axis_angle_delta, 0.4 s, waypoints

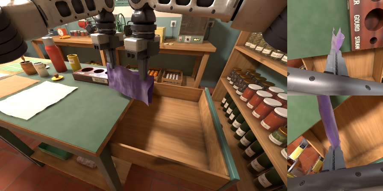R 470 21 953, 0 0 -100, 81 -59 0, 2. L 570 159 953, 0 0 -100, 80 -59 0, 2. Base. Head 3 36. Camera 128 4 1114, 81 4 -58, 5 -100 0

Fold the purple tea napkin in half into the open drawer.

right position: 0.0 0.0 0.0; rotation: -0.87 0.04 -0.50 0.1; gripper: 0.0
left position: 0.0 0.0 0.0; rotation: -0.24 -0.97 -0.06 0.1; gripper: 0.1
base: 0.0 0.0 -11.1
